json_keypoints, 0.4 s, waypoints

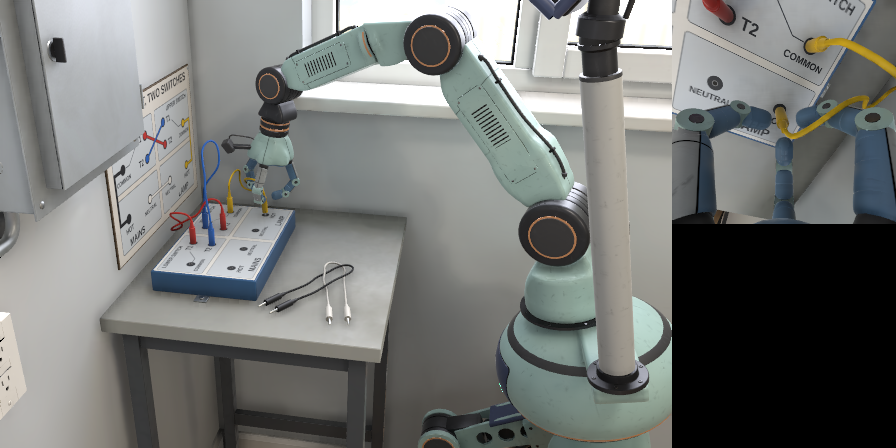R 544 -168 880, 16 -1 -99, -7 -100 -1, 27, tips 0 -22 133, 19 10 133, -18 11 133. Base. Camera 167 1156 1465, 15 -89 -43, -99 -17 1
{"arm": {"points": [524.7, -167.5, 998.0, 545.2, -144.6, 879.6, 541.9, -191.6, 879.4], "thumb": [0.0, -21.7, 132.7], "index": [19.5, 9.9, 132.8], "middle": [-18.1, 10.7, 132.7]}, "base": [0.0, 0.0, 0.000]}

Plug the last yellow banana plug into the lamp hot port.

{"arm": {"points": [530.3, -167.7, 999.6, 544.5, -144.2, 880.3, 541.1, -191.9, 880.1], "thumb": [0.0, -21.6, 132.9], "index": [18.8, 10.6, 132.7], "middle": [-17.9, 10.9, 132.8]}}
